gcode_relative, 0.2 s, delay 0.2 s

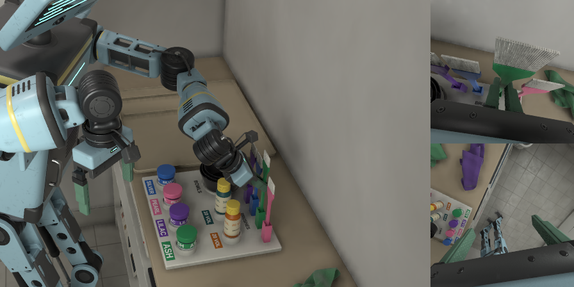R 340 -439 441, 0 0 -100, -42 -91 0, 110. L 625 -16 162, 66 28 -70, 39 -92 0, 11. Base. Camera 644 -1296 1194, -10 81 -58, 99 15 4

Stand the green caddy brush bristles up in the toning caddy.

T2 G91 G1 X0.7 Y-0.6 Z-16.2 A0.0 B0.0 C0.0 S1.3
